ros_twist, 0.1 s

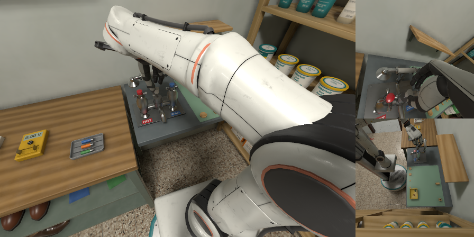R 550 70 1046, 6 -3 -100, 81 -59 6, 32, tips 21 40 177, 33 93 178, 9 93 178, -14 58 92, -30 55 83. Base. Head -17 49. Camera 16 133 1416, 63 -20 -75, -30 -96 0

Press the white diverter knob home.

twist: {linear: {x: -0.016, y: 0.005, z: 0.038}, angular: {x: -0.25, y: -0.56, z: -0.07}}
gripper: {position: 0.032}
thumb: {thumb_x: 0.000, thumb_y: 0.000, thumb_z: 0.000}
index: {index_x: 0.000, index_y: 0.000, index_z: 0.000}
middle: {middle_x: 0.000, middle_y: 0.000, middle_z: 0.000}
ring: {ring_x: 0.000, ring_y: 0.000, ring_z: 0.000}
little: {little_x: 0.000, little_y: 0.000, little_z: 0.000}
cmd_vel: {linear: {x: 0.000, y: 0.000}, angular: {z: 0.00}}
head: {pan: 0.00, tilt: 0.00}
